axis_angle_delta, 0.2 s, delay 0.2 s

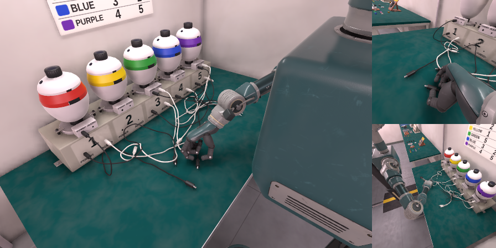R 335 -77 16, -28 39 -88, 82 58 0, 11, tips 17 29 106, 17 66 107, 6 43 74, -10 40 66, -21 39 59. Base. Camera 63 287 538, 51 -59 -62, -77 -64 -3

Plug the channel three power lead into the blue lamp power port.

position: 0.1 -0.2 -1.8; rotation: -0.22 -0.14 0.97 1.5; gripper: 0.7; thumb: 0.0 0.3 0.0; index: 0.0 -0.3 0.0; middle: 0.0 0.0 0.0; ring: 0.0 0.0 0.0; little: 0.0 0.0 0.0
base: 0.0 0.0 0.0
